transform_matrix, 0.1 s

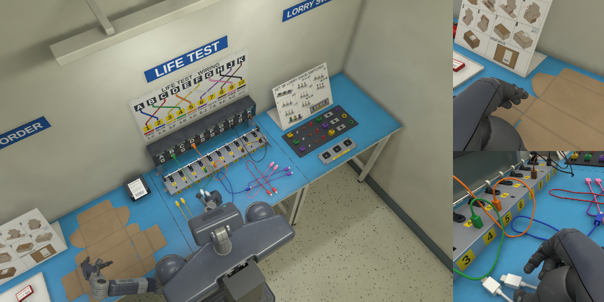R 478 -147 50, 63 12 -76, 18 -98 0, 12, tips 15 28 124, 15 66 125, 6 44 74, -10 40 66, -21 40 59. L 408 501 180, 49 -42 -77, -65 -76 0, 96, tips 15 12 123, 21 -106 124, 4 -106 125, -13 -107 122, -28 -104 102. Base. Camera -353 154 1855, 48 -25 -84, -53 -85 -5
right matrix: 0.752 0.180 0.635 0.478 0.137 -0.984 0.116 -0.147 0.645 0.000 -0.764 0.050; gripper: 0.012; thumb: 0.015 0.028 0.124; index: 0.015 0.066 0.125; middle: 0.006 0.044 0.074; ring: -0.010 0.040 0.066; little: -0.021 0.040 0.059
left matrix: 0.588 -0.646 0.488 0.408 -0.494 -0.764 -0.416 0.501 0.641 0.003 -0.768 0.180; gripper: 0.096; thumb: 0.015 0.012 0.123; index: 0.021 -0.106 0.124; middle: 0.004 -0.106 0.125; ring: -0.013 -0.107 0.122; little: -0.028 -0.104 0.102
base: 0.000 0.000 0.000

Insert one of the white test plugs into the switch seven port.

right matrix: 0.752 0.179 0.634 0.478 0.135 -0.984 0.118 -0.147 0.645 -0.003 -0.764 0.047; ring: -0.010 0.040 0.065; little: -0.022 0.040 0.059
left matrix: 0.588 -0.646 0.488 0.408 -0.494 -0.764 -0.415 0.500 0.641 0.003 -0.768 0.180
